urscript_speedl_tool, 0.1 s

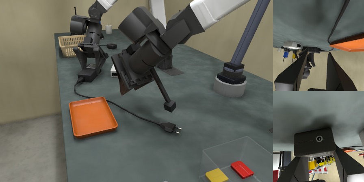R -188 315 769, -12 75 -65, 98 0 -18, 54. L -20 269 522, -48 64 60, -78 1 -63, 46. Camera 329, 0 46 89, 100 0 0

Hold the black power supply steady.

speedl(in_tool([0.000, 0.000, 0.000, 0.00, 0.00, 0.00]), a=5) # right
rq_move(104) # right
speedl(in_tool([0.000, 0.000, 0.000, 0.00, 0.00, 0.00]), a=5) # left
rq_move(99) # left
